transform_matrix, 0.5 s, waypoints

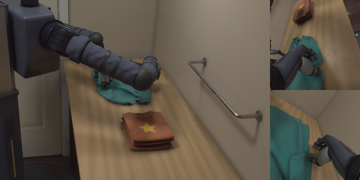R 606 -177 43, 17 13 -98, 77 60 21, 33, tips 15 23 124, 21 71 125, 4 71 125, -12 71 121, -28 73 110. L 383 -45 46, -1 21 -98, 1 98 21, 33, tips 15 -22 124, 21 -71 126, 4 -71 126, -13 -71 122, -28 -73 109. Camera -617 -1355 864, 62 64 -46, 75 -66 7
right matrix: -0.610 0.774 0.168 0.606 0.792 0.596 0.130 -0.177 0.001 0.212 -0.977 0.043; gripper: 0.033; thumb: 0.015 0.023 0.124; index: 0.021 0.071 0.125; middle: 0.004 0.071 0.125; ring: -0.012 0.071 0.121; little: -0.028 0.073 0.110
left matrix: -1.000 0.006 -0.006 0.383 0.005 0.978 0.208 -0.045 0.007 0.208 -0.978 0.046; gripper: 0.033; thumb: 0.015 -0.022 0.124; index: 0.021 -0.071 0.126; middle: 0.004 -0.071 0.126; ring: -0.013 -0.071 0.122; little: -0.028 -0.073 0.109

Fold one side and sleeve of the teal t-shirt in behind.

right matrix: -0.610 0.774 0.168 0.608 0.792 0.596 0.130 -0.177 0.000 0.213 -0.977 0.031; thumb: 0.015 0.022 0.124; index: 0.021 0.070 0.125; middle: 0.004 0.071 0.126
left matrix: -1.000 0.006 -0.006 0.382 0.004 0.978 0.209 -0.044 0.007 0.209 -0.978 0.032; gripper: 0.034; index: 0.022 -0.072 0.126; middle: 0.004 -0.072 0.125; little: -0.027 -0.074 0.109
